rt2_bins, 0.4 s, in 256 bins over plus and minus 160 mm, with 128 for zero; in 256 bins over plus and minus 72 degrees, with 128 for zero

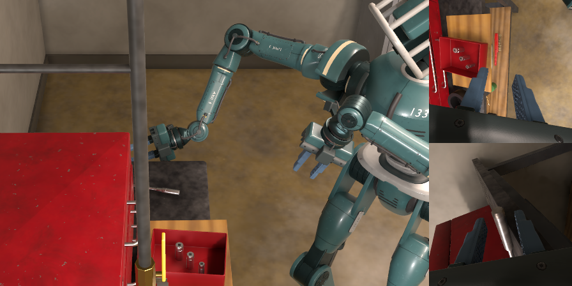R 463 -629 12, 82 -52 -24, -17 19 -97, 38. L 449 -41 318, 14 -37 -92, -49 78 -39, 34. Camera 1530 588 1426, -58 -49 -65, -67 74 4

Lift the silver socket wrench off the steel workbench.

0 139 121 124 128 128 128 167 128 128 128 128 128 128 177
